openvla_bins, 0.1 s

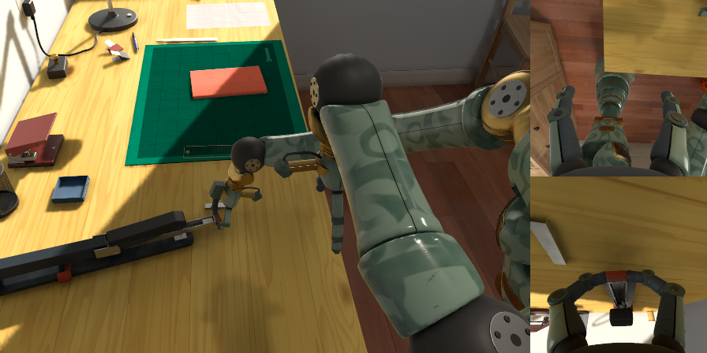R -100 92 961, -41 76 50, 33 64 -69, 14, tips 0 -14 85, 0 11 85. L 75 45 569, -1 74 67, -9 -67 74, 83, tips 0 50 96, 0 -49 97. Camera 740, 1 -74 -67

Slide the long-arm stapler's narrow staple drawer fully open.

133 127 129 128 128 128 0 128 128 128 128 128 128 128 128 128 128 128 128 255 128 128 128 128 128 128
